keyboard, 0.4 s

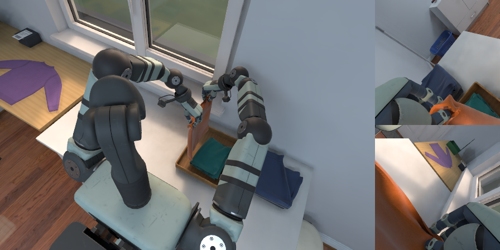R 138 694 664, 0 100 1, -86 0 51, 1, tips 12 37 103, 19 50 107, -1 50 106, -11 41 103. L 64 694 532, 0 100 1, -87 0 49, 0, tips 16 -40 102, 18 -53 107, 0 -46 105, -11 -42 103. Base. Camera 1028, 5 80 60, 100 -7 0

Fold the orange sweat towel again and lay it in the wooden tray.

R> x1
